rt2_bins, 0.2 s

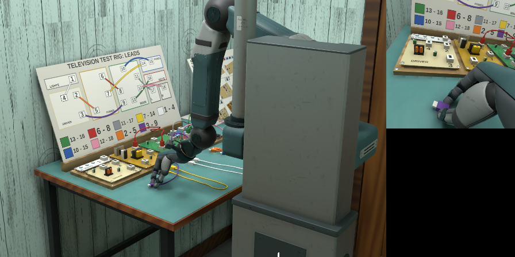R 3 521 15, -41 24 -88, 49 87 0, 2, tips 15 35 124, 16 59 126, 6 44 69. Base. Camera -1159 -515 698, 76 58 -31, 61 -79 0

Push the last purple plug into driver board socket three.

0 131 129 128 149 161 102 255 128 128 128 128 128 128 128 128 128 128 128 128
